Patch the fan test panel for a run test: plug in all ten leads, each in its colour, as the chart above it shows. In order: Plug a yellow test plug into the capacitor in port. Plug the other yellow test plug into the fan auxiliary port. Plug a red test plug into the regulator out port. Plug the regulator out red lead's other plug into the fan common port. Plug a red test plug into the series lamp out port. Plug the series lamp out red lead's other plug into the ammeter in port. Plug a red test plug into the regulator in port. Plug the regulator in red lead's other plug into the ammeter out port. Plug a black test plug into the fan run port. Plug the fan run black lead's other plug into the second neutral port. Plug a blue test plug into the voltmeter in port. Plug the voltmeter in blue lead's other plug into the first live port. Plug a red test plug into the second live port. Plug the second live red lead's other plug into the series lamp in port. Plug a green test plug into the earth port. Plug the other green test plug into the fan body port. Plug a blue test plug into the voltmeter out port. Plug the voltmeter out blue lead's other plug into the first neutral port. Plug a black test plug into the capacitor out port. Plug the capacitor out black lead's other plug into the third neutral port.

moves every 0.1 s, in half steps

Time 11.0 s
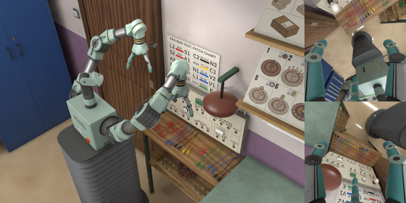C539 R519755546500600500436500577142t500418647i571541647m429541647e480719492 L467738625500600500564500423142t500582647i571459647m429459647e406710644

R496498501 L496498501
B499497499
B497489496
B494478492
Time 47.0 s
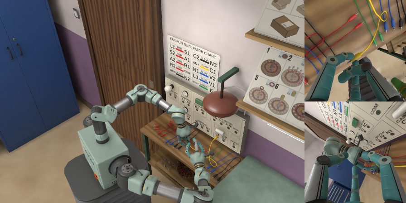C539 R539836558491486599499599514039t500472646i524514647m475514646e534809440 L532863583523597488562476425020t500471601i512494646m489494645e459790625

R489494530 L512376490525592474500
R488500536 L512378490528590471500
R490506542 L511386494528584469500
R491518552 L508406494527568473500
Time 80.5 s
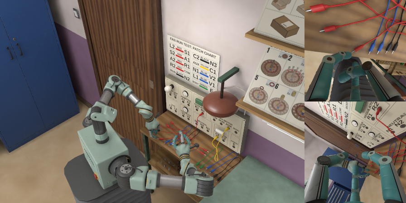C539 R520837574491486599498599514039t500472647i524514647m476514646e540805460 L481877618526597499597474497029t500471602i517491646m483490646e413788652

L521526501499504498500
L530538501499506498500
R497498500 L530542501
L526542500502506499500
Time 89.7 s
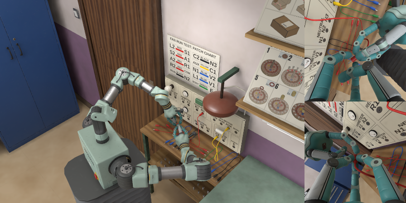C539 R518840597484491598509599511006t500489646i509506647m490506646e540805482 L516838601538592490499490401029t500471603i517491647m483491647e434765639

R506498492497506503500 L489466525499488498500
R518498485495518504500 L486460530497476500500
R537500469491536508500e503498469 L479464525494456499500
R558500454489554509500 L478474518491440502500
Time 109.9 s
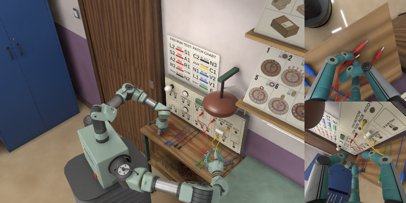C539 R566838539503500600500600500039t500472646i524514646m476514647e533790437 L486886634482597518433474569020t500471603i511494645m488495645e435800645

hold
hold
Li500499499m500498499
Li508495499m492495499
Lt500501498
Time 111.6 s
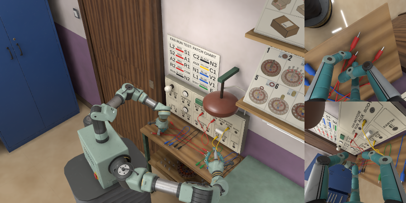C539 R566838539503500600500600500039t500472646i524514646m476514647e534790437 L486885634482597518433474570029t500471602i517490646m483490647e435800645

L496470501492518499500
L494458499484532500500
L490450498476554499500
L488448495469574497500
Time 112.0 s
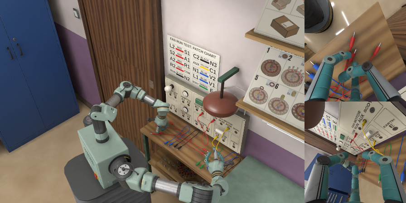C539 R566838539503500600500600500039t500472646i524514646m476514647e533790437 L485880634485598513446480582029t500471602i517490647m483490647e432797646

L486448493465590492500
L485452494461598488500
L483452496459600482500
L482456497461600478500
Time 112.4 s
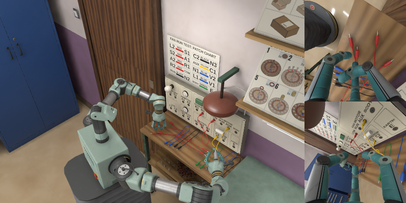C539 R566838539503500600500600500039t500472646i524514646m476514647e533790437 L484873633494600499491501600029t500471603i516490646m483490647e423793650

L478460502463600474500
L472466507466598468500
L466472512471596465500
L460478518475594461500
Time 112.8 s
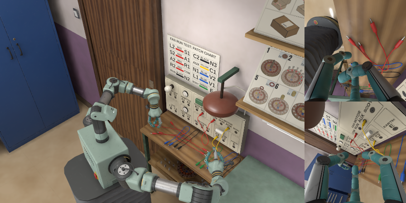C539 R566838539503500600500600500039t500472646i524514646m476514647e534790437 L480868633505598482541515590029t500471602i516490646m483490647e411793653

L457482520482592460500
L455484521488592458500
L455486521497590459500
L458486519503590456500e430504503
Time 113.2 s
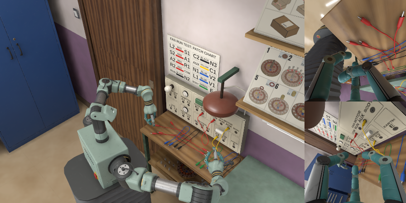C539 R566838539503500600500600500039t500472646i524514646m476514647e534790437 L474866636514595471579506561029t500471603i516490646m483490647e398795655

L463492518511588457500e444502502
L472502516517590458500
L483516511523590462500
L495528509527590464500
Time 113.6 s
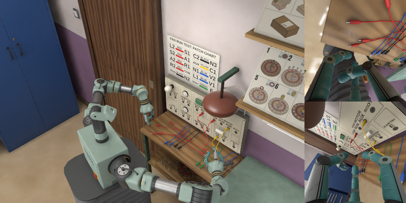C539 R566838539503500600501600500039t500472646i524514646m476514647e534791437 L471867639521593471597484519029t500471602i516490646m483490647e390795655

L502536509531590469500
L506540508534592472500
L508540506535590476500
L507538505534586482500
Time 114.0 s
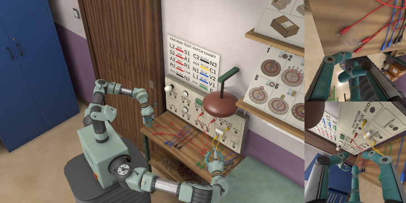C539 R566838539503500600500600500039t500472646i524514646m476514647e534791437 L472873640522595477591471471029t500471603i516490646m483490647e390797655

L505530503531570487500
L504522502526554491500
hold
hold
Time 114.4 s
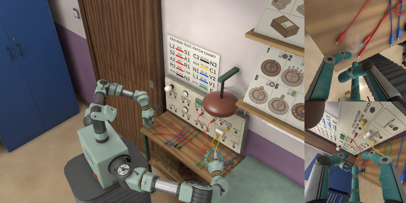C539 R566838539503500600500600500039t500472646i524514646m476514647e534791437 L473877641521596483578473443029t500471602i516490647m483490647e393798655

L500500500504506499500
hold
hold
hold
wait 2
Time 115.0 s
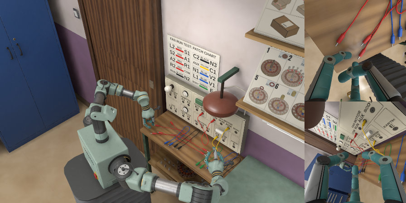C539 R566838539503500600500600500039t500472646i524514646m476514647e534791437 L473877641521596484577474442029t500471602i516490646m483490647e393798655

hold
hold
L498500491500490500500
L497502484500480500500e503498500
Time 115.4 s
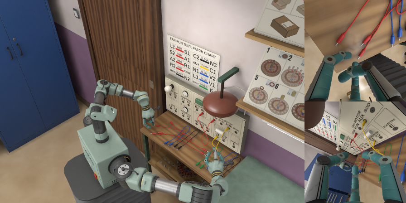C539 R566838539503500600500600500039t500472646i524514646m476514647e534791437 L473877641521596484578474443029t500471603i516490646m483490647e393798655

L498506473500460500500e503498500
L498510463500444500500e507504499
L500516459500436500500
L504524458500438500500
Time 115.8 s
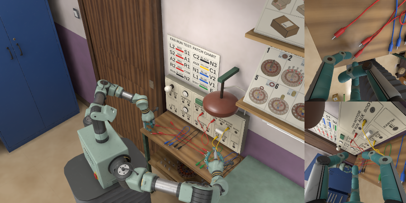C539 R566838539503500600501600500039t500472646i524514646m476514647e534791437 L473879636524597491590474465029t500471602i516490646m483490647e393798655

L509534467500452500500
L511542475500468500500
L510538487
L506530492
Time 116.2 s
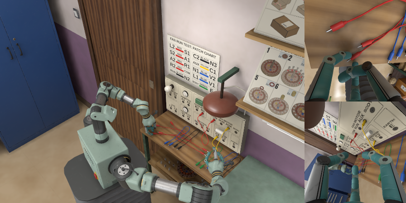C539 R566838539503500600500600500039t500472646i524514646m476514647e534791437 L475885632525597495595474481029t500471602i516490646m483490647e397802655

L503518497
hold
hold
hold
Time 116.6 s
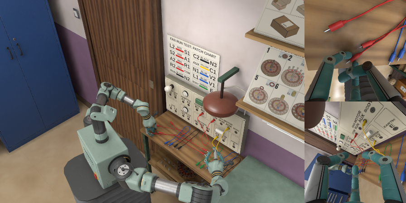C539 R566838539503500600501600500039t500472646i524514646m476514647e534791437 L475886632525597495595474482028t500471603i516491646m484491646e398803655

hold
Li501499501m499499501
Li492504501m508504501
Li486508494m515508494
Lm513507494
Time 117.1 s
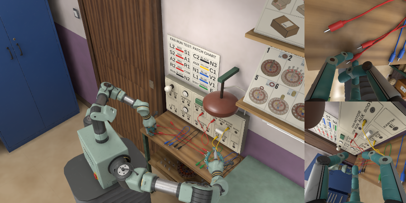C539 R566838539503500600500600500039t500472646i524514646m476514647e534791437 L475886632525597495595474482021t500471602i512494646m488494646e398803655

Li493502496m507502496
L499498498i493498498m506498498
Li494498498
Lt500501499
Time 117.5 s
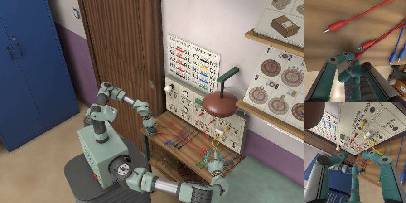C539 R566838539503500600500600500039t500472646i524514646m476514647e534791437 L475887632525597495595474482019t500471603i512496645m489496645e398803655

Lt500501498m506499498
Li493500497
hold
hold
L497490500
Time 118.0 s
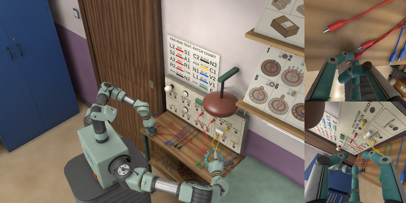C539 R566838539503500600500600500039t500472646i524514646m476514647e534791437 L475887632525597495595474482019t500472601i512496645m489496645e398803655

L498478501500504500500
L505458509500518500500
L512444521500534500500
L522446542500536500500
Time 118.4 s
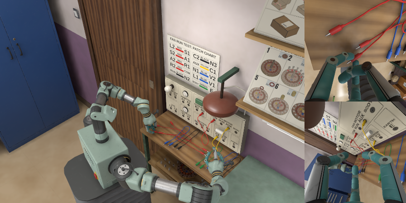C539 R566838539503500600500600500039t500472646i524514646m476514647e534791437 L476881634525597493593474473019t500472601i511495645m488495646e397801655

L527462558500528500500
L526484566500510500500
L517504564499490498500
L495522544500472497500
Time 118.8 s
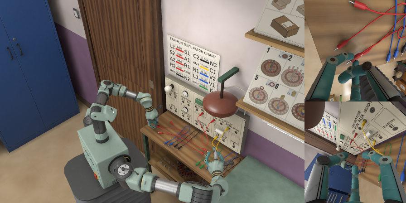C539 R566838539503500600500600500039t500472646i524514646m476514647e533791437 L480879643524597491591474468019t500472601i511495645m488495646e399799655

L474536519502460499500
L468538503502464499500
L475534495
L486522496
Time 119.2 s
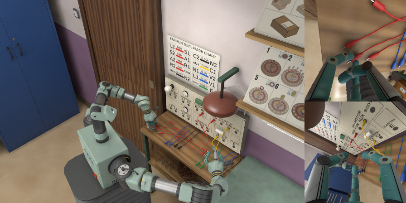C539 R566838539503500600501600500039t500472646i524514646m476514647e533791437 L476885644526597496595474484019t500472601i511495645m488495646e396802655

L493512498500494500500
hold
hold
hold
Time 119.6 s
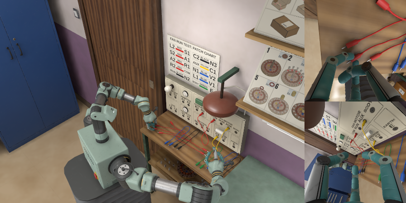C539 R566838539503500600500600500039t500472646i524514646m476514647e534791437 L476886644526597496595474486019t500472601i511495645m488495646e395803655

hold
Li508495499m492496500
Lm492495499
Lt500500501i508496499m492496499
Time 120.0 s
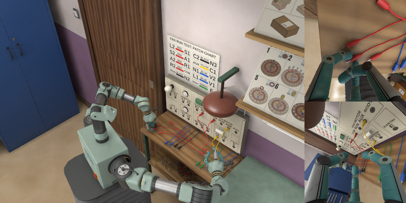C539 R566838539503500600500600500039t500472646i524514646m476514647e533791437 L476886644526597496596474486028t500472601i517491644m483491645e395803655

Li504497501m497498500
Lt500499502i500499502m501500502
Li498500502
Lm503500501
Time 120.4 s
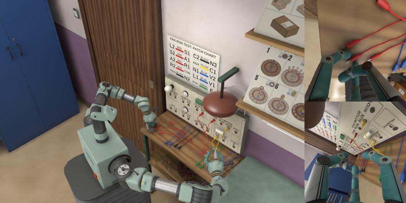C539 R566838539503500600500600500039t500472646i524514646m476514647e533791437 L476886644526597496596474486031t500471603i518490646m482490647e395803655

Li498501501m502500500
Lm502500500
Lm501500500
hold
Li499500500
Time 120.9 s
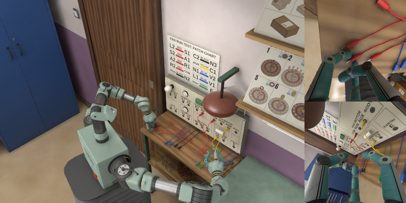C539 R566838539503500600500600500039t500472646i524514646m476514647e533791437 L476886644526597496595474486029t500471603i516491647m484490647e395803655

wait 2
L499490496500502500500
L501480492500504500500
L508462475500512500500
L518450459500520500500
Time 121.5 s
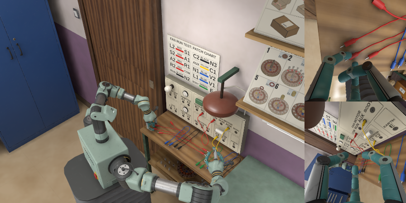C539 R566838539503500600500600500039t500472646i524514646m476514647e533791437 L476883643526597495595474483028t500471603i516491647m484490647e395802655

L526450450500526500500e536470499
L530456452500528500500e544476497
L523472465500522500500
L513482479
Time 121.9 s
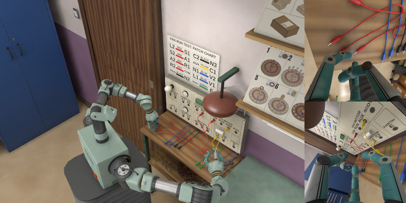C539 R566838539503500600500600500039t500472646i524514646m476514647e533791437 L481877636525597492592474471028t500471603i516491647m484490647e400798655

hold
hold
hold
hold
L504506499500498500500
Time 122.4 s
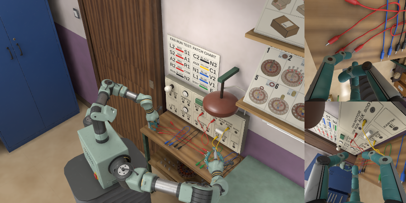C539 R566838539503500600501600500039t500472646i524514646m476514647e533791437 L481877635525597492591474469028t500471603i516491647m484490647e401798655

L510514497500496500500
L521528493500492500500
L526538491500488500500
L528542490
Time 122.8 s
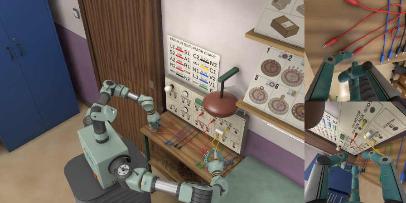C539 R566838539503500600500600500039t500472646i524514646m476514647e533791437 L483880635525597492592474472028t500471603i516491647m484490647e404799655

L524542491500492500500
L516532494
L507524496
hold
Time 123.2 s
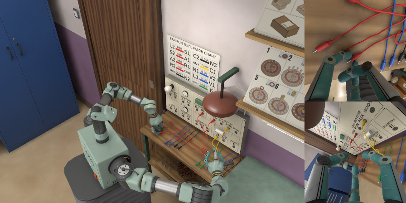C539 R566838539503500600500600500039t500472646i524514646m476514647e533791437 L487886634525597493593474475028t500471603i516491647m484490647e408803654

hold
L499504498i501499500m499500500
Lm498500501
Li502498501
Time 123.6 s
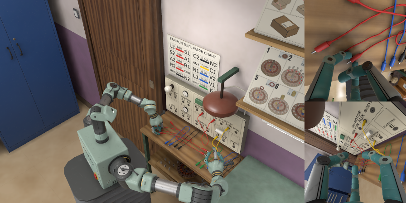C539 R566838539503500600501600500039t500472646i524514646m476514647e533791437 L487886634525597493593474475028t500471603i516491646m484491646e408803654

Li503498502m497499502
Li492505501m508505501
Li486508494m514509494
Lm512507494
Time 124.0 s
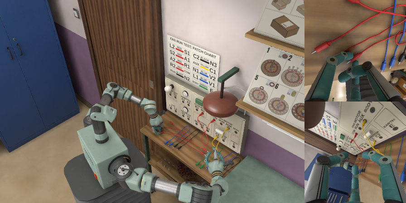C539 R566838539503500600501600500039t500472646i524514646m476514647e533791437 L487886634525597493593474475020t500471603i512494646m488495646e409803654

Li493502496m507501496
Li494499498m507498498
Lm506498498
Lt500501499
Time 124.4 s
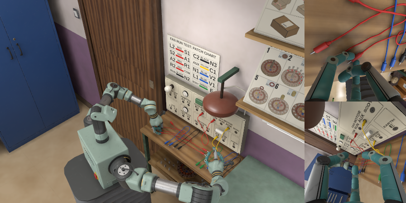C539 R566838539503500600500600500039t500472646i524514646m476514647e533791437 L487887634525597493593474475019t500471603i512496645m489497645e409803654

Lt500501498
hold
Li494499498m506499498
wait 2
L499492498500498500500
L499484496500496500500
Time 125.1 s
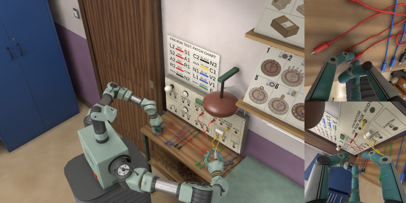C539 R566838539503500600500600500039t500472646i524514646m476514647e533791437 L487887634525597493593474475019t500472601i511496645m488496645e408803654

L507476484500484500500
L516470469500470497500
L526472447502452499500
L536476431500436500500
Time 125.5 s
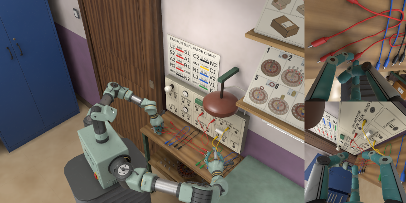C539 R566838539503500600501600500039t500472646i524514646m476514647e533791437 L489883631526597496596474486019t500472601i511495646m488495646e410802653

L545482426500424500500
L553486430500416500500
L557492437499412498500
L561494445500410497500e609510453
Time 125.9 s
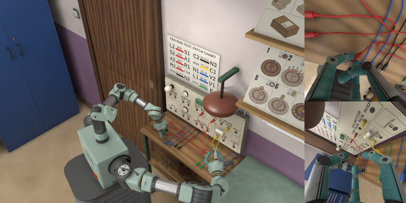C539 R566838539503500600500600500039t500472646i524514646m476514647e533791437 L496881621525597507594475525019t500472601i511495646m488495646e423804650

L563496450500410497500e604514450
L562500459502418499500e603510446
L550508476500438500500e574520457
L537518495e551520468
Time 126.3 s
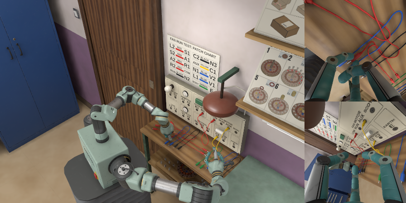C539 R566838539503500600500600500039t500472646i524514646m476514647e534790437 L506882615520597517575474561019t500472601i511494646m488495646e437805643

L521524506e524522482
L510524509
hold
hold
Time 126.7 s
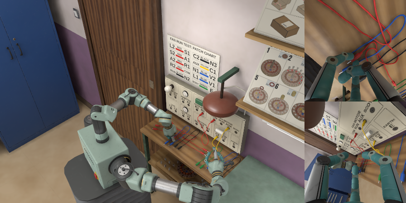C539 R566838539503500600500600500039t500472646i524514646m476514647e533790437 L509885615518597518570475567020t500472601i511494646m488495646e440808641

hold
L497500500
hold
hold
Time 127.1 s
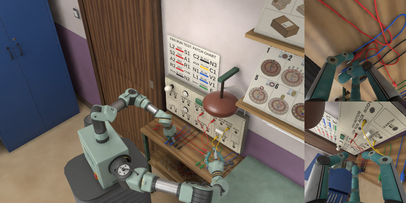C539 R566838539503500600500600500039t500472646i524514646m476514647e533791437 L509886615518597518570474567020t500472601i511494646m488495646e440808641

hold
hold
hold
hold
L497498503
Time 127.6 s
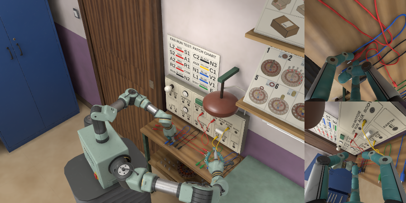C539 R566838539503500600500600500039t500472646i524514646m476514647e533791437 L509886615518597518570474567020t500472601i511494646m488495646e440809641

hold
hold
Lt500500501i508496500m492495499
Li508495499
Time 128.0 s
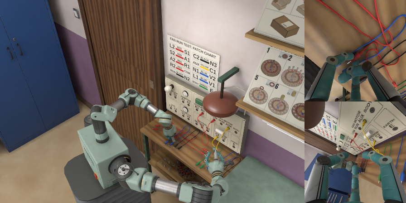C539 R566838539503500600500600500039t500472646i524514646m476514647e533791437 L508886616519597518570474566021t500472601i513493646m487494645e440809641

Li508496499m492496499
Lt500500501i503498501m496497501
Li499500501m499498502
Lm501499502
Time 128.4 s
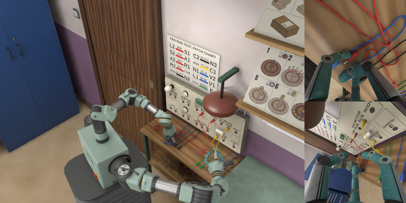C539 R566838539503500600500600500039t500472646i524514646m476514647e533791437 L509886616519597518570474566031t500472602i519490645m480490645e440809641

L497498500m504501502
Li498501500m506501502
Lm506502501
hold
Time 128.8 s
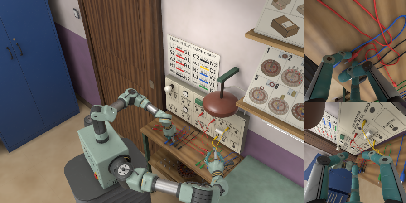C539 R566838539503500600500600500039t500472646i524514646m476514647e533791437 L509886616519597518570474567027t500472603i517491646m485492648e440808641

Lm500500498
Lm495498498
Lm495498498
Lm497499500
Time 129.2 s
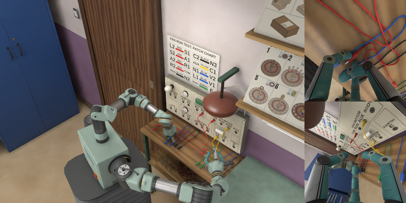C539 R566838539503500600500600500039t500472646i524514646m476514647e533791437 L508886616518597518570474567027t500472602i516491646m484491645e440809641

L497496500
L497490500
L496478498
L492454496
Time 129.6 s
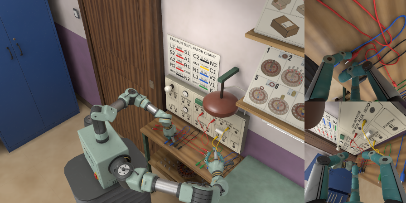C539 R566838539503500600500600500039t500472646i524514646m476514647e533791437 L508885616518597518570474566028t500472603i516491646m483491646e440808641

L484430490500502500500i500500501
L465410477500504500500m501500501
L445404465i500499501
L424420452500504500500
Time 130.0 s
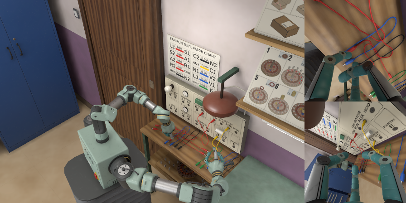C539 R566838539503500600500600500039t500472646i524514646m476514647e533791437 L505874613519597518571474565028t500472602i516491647m483491647e438801643

L411446446500506500500
L420490454
L440526469500506500500
L467550488
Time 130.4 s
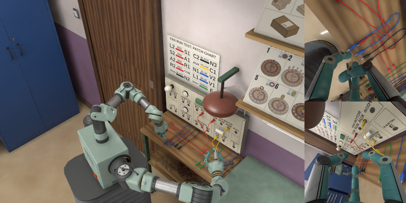C539 R566838539503500600501600500039t500472646i524514646m476514647e533791437 L494869606520596517573474563028t500472603i516490647m483491647e434798645

L487554500
L497538505
L500522503
hold
